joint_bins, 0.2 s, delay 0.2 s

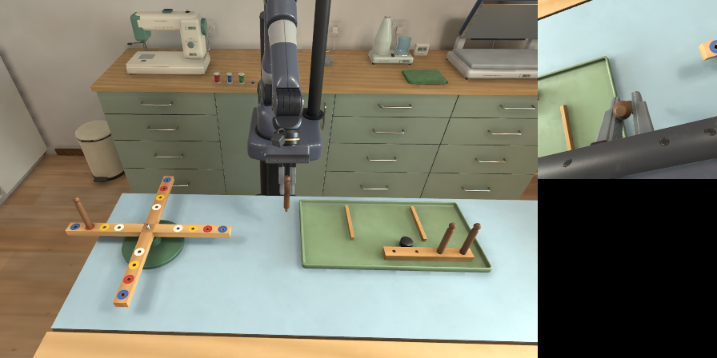R joints -6 23 101 -3 28 7, 544 42 160, 49 2 -87, 3 -100 -1, 15. Torso joints 511. Base. Camera 1226 27 766, -77 -4 -64, -4 100 -1

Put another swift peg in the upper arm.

155 124 132 154 131 81 0 128 128 128 128
